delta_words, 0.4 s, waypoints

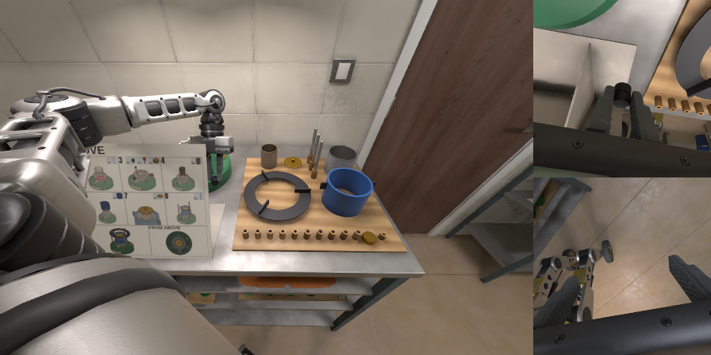R 432 265 -115, 0 100 0, 84 0 -54, 110. L -158 353 410, -3 91 -42, 100 0 -8, 21. Base. Head 33 41. Camera 478, 0 66 75, 100 0 0

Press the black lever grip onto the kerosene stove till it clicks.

R right 0 L left 98 up 5 away 30 tipaway 0 close 21 B500500500
